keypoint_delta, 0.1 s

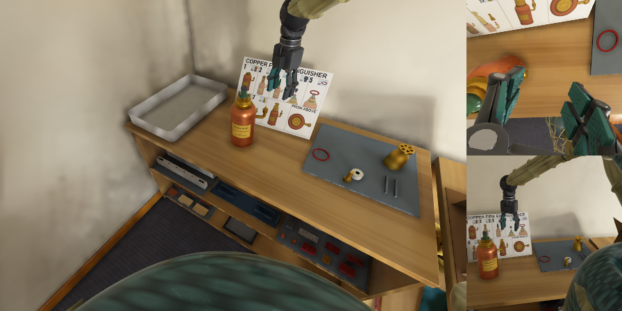R 172 370 657, -1 100 0, 63 0 -78, 62. Camera 657, 0 74 67, 100 0 0

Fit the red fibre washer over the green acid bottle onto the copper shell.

R545524486498501502503500494
